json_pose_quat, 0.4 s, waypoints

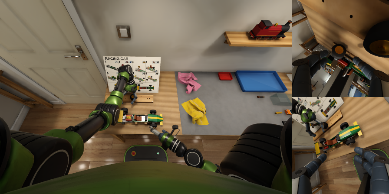R 242 -68 990, 55 34 -76, -23 -81 -53, 69, tips 0 -44 145, 12 43 146, -12 42 146. L 480 140 877, -69 29 -66, 10 -87 -48, 62, tips 0 40 145, 12 -38 147, -12 -39 147. Base. Head 0 62. Camera 97 -1 1684, 47 0 -88, 0 -100 0
{"right": {"position": [0.242, -0.068, 0.990], "rotation": [0.239, -0.919, 0.191, -0.249], "gripper": 0.069, "thumb": [0.000, -0.044, 0.145], "index": [0.012, 0.043, 0.146], "middle": [-0.012, 0.042, 0.146]}, "left": {"position": [0.480, 0.140, 0.877], "rotation": [0.213, -0.902, -0.140, 0.350], "gripper": 0.062, "thumb": [0.000, 0.040, 0.145], "index": [0.012, -0.038, 0.147], "middle": [-0.012, -0.039, 0.147]}, "base": [0.000, 0.000, 0.000], "head": [0.000, 1.084]}

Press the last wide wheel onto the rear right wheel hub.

{"right": {"rotation": [0.242, -0.918, 0.187, -0.251], "middle": [-0.012, 0.043, 0.146]}, "left": {"position": [0.503, 0.128, 0.915], "rotation": [0.035, -0.860, -0.297, 0.413], "thumb": [0.000, 0.040, 0.146], "index": [0.012, -0.039, 0.147]}, "base": [0.000, 0.001, 0.000], "head": [-0.007, 1.081]}
